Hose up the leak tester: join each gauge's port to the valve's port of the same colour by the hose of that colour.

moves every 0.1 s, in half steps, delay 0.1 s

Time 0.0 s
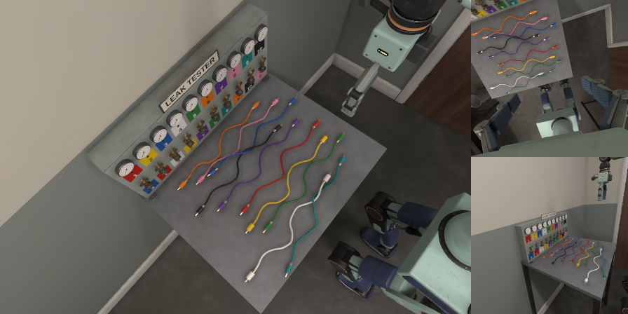C568 R559635338500600500569500573138e618574274

hold
B501502500
B502506501
B504513501
B506519501
B507524502
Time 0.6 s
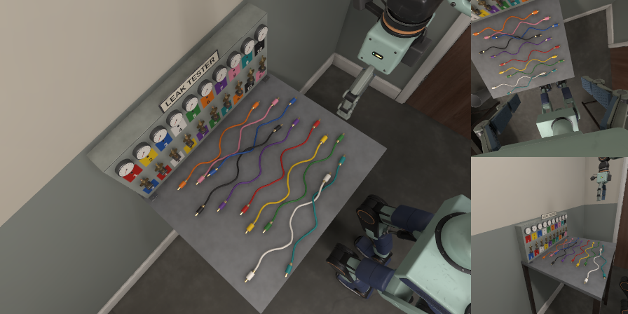C568 R556635336500600500568500573138e616574272

B508528503
B510532503
B511535503
B511535503
B510534503
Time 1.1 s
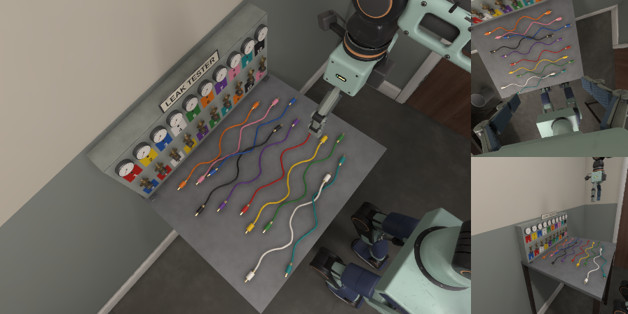C568 R539635327500600500568500574138e602574264

B510533502
B510531502
B508527502
B507522502
B505517502
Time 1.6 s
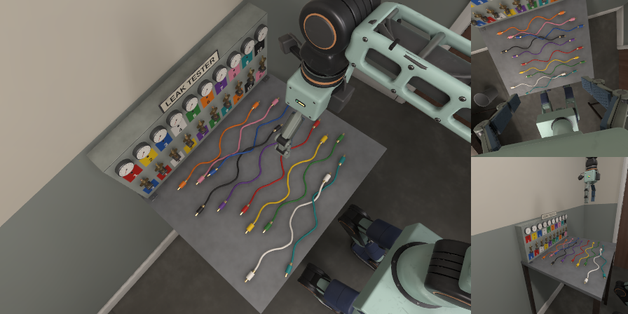C568 R524635317500600500567500574138e586574255

B503511501
hold
hold
hold
hold
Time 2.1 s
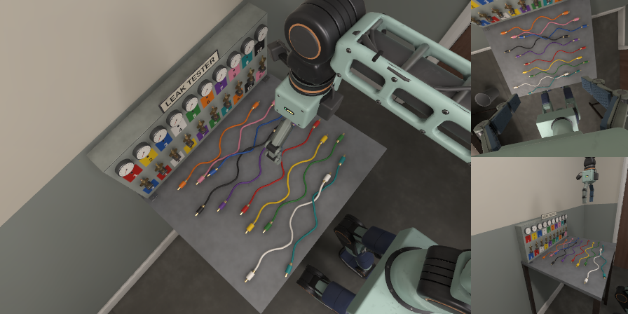C568 R521635315500600500567500574138e581574252

hold
R500496500
R500486500e500486500
R500472500e500468500
R500458500e500458500
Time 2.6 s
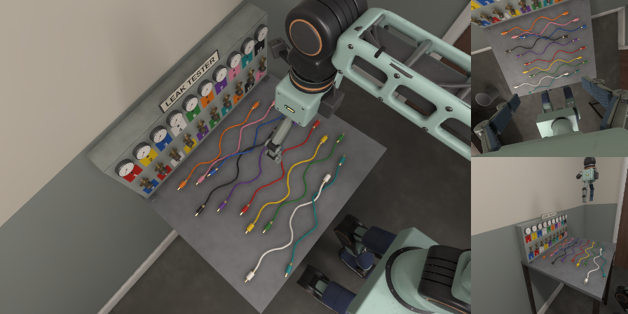C568 R521632315500600500567500574138e581573252

R500448500e498458500
R500448500e498458502
R500454500e500458502
R500462500e500460500
R500462500e500460500
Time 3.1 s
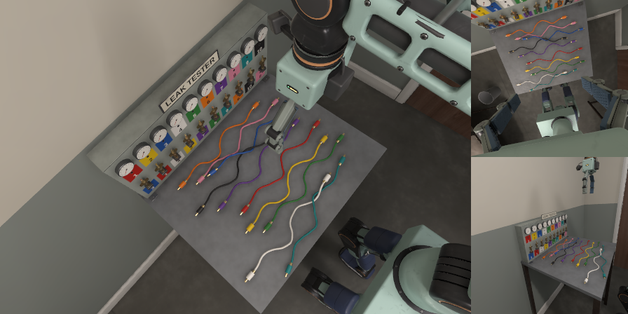C568 R521619315500600500567500574138e581562252

R500462500e500460500
R502462500e500458500
R500470500e502458498
Re502474500
hold
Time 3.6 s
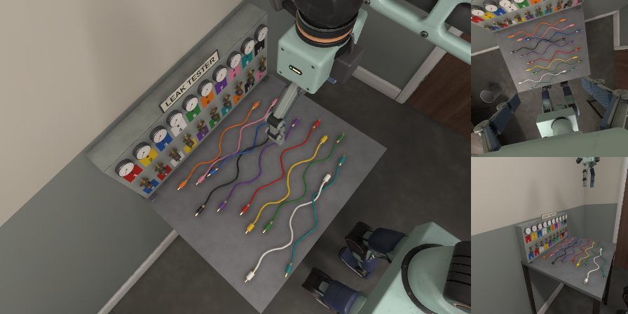C568 R521610315500600500567500574138e581551252

R500500500
hold
hold
hold
R498502500
R492508501500500502500
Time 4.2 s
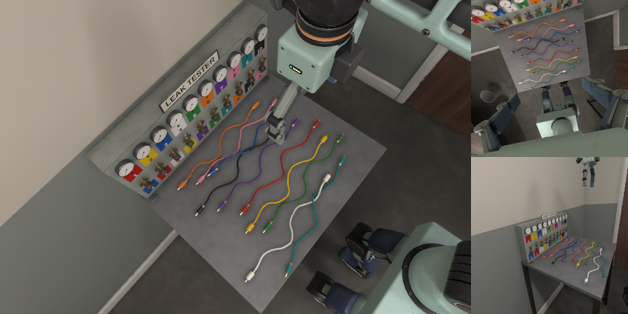C568 R521610315500600500567500574138e582550252

R479520503499502504500
R469532503501502508500
R457542501500504510500
R449552502500506514500
R441564502499508516500
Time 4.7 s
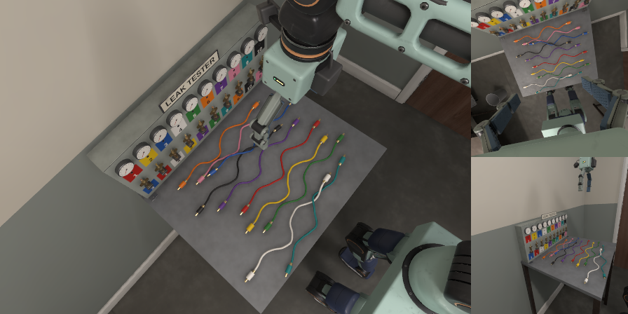C568 R513618315494600500569504573138e580550253

R437572500499510518500
R432580497498514522500
R432586497498516524500
R434592497498520524500
R438596498498526524500e483506517
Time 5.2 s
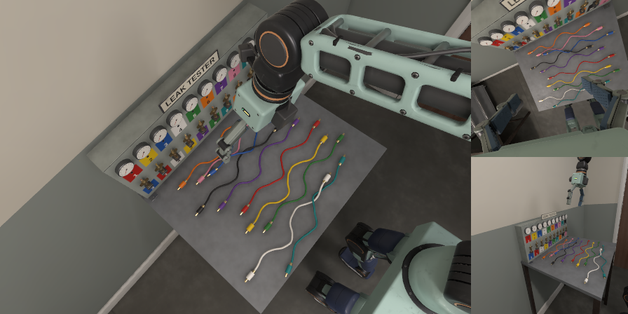C568 R495640315476597500575518564138e574551255

R446598497498532524500e485506520
R460598499498534524500e485508520
R471598501500538522500e481508519
R487600506501542518500e480510521
R504594511504542515500e480510521
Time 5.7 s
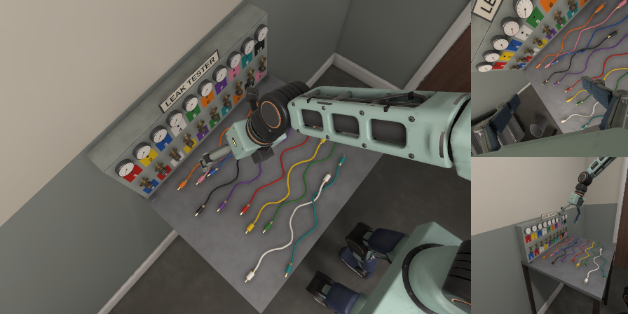C568 R484666315459591509586535538138e569553261

R521586520510540512500
R536574528519534509500
R546560538526526502500
R555546548533518497500e478512512
R556532550538510492500e480512513
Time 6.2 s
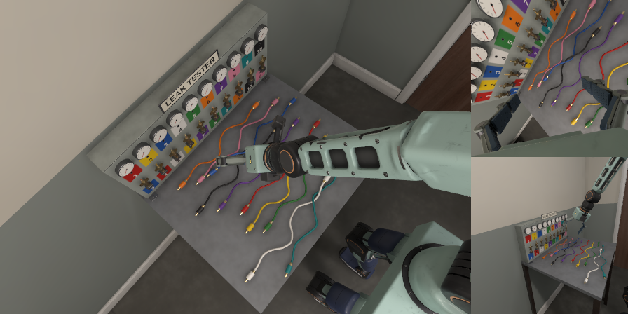C568 R492687322458584536591538517138e563556266

R563520549538508488500e478512510
R564510543537506486500e477510506
R564504539537504484500e479510507
R563498535535504484500e479512507
R558492528531504483500e481510505
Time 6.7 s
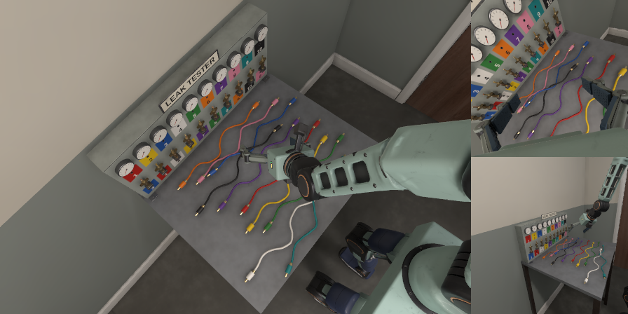C568 R509690334470570564595521522138e557559269

R553488523527504484500e483508503
R546488518523504486500e485508504
R536490512518504487500e489506502
R527490509514502490500e491506503
R519492505509502493500
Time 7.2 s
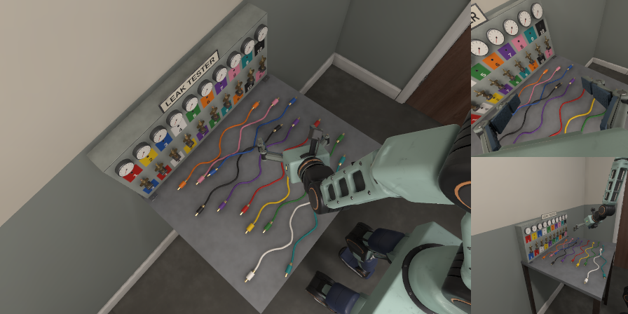C568 R521687339480558579597503522138e554562270

R510496504505502497500
hold
R500500500
hold
hold
R494514511500502500460
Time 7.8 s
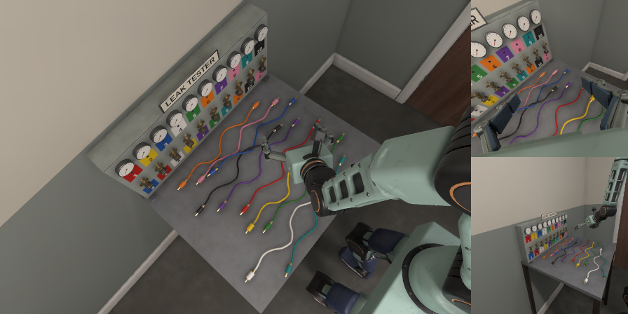C568 R523686339482556581598500522138e553562270

R489528527500506500460
R485542552500516500460
R483548576502524500460
R479554590500528498460
R478558594500530500460
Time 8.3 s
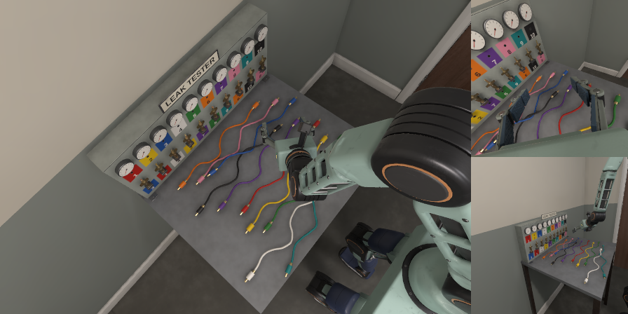C568 R520696353494555583600500508093e543571277

R479556592500530500460
R479558590500530500460
R480554584500526500472e468580547
R484550572500520500500
R492542549500512502500
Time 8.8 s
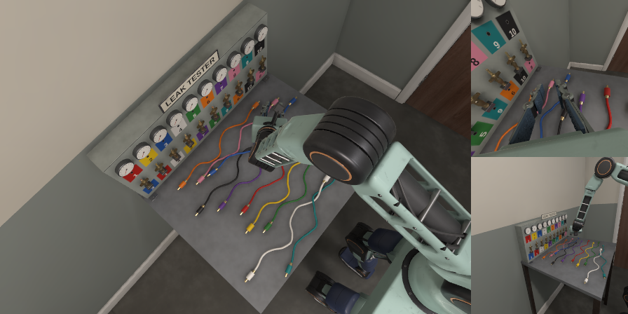C568 R514711377517555582598499481029e530592289

R498532524
R501516508
hold
hold
R500498500500500500500
